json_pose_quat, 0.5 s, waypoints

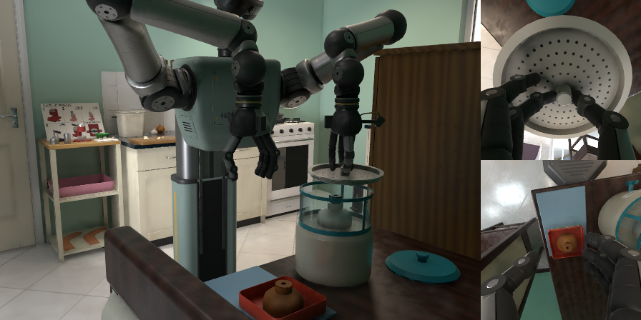R 405 -147 1054, 0 0 -100, 0 100 0, 60, tips 0 -40 145, 23 40 146, 0 38 147, -23 40 146. L 445 117 1046, 1 0 -100, 83 -56 1, 16, tips 0 22 146, 23 -36 147, 0 -12 143, -23 -35 147. Base. Camera 1180 -646 1252, -84 51 -18, 52 85 0
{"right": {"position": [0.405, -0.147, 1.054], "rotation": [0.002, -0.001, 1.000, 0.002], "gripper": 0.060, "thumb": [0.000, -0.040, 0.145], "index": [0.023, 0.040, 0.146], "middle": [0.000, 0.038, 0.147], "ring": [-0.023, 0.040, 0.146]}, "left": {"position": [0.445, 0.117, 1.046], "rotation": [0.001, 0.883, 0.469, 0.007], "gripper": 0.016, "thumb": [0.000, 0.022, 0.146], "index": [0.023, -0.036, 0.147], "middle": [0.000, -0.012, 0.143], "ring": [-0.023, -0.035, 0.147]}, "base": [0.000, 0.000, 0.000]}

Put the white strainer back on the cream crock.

{"right": {"position": [0.406, -0.147, 1.053], "index": [0.023, 0.041, 0.146], "ring": [-0.023, 0.041, 0.146]}, "left": {"position": [0.421, 0.110, 1.019], "rotation": [0.001, 0.884, 0.468, 0.003], "gripper": 0.001, "thumb": [0.000, 0.012, 0.143], "middle": [0.000, 0.001, 0.137]}}
